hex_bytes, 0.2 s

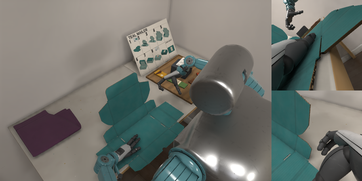R 190 886 958, -15 77 -63, -87 21 46, 96, tips 17 -31 114, 23 80 105, 5 84 111. L -34 1050 636, 24 91 33, -55 41 -73, 30, tips 57 -103 75, 22 -144 97, -2 -153 102. Base. Camera 1818, 0 67 74, 100 0 0

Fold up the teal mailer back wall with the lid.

76B6A19527FCB4A6780008008008008008008008008008008F481C7EF7FF817837D908008008008067F27F9800800800800800800
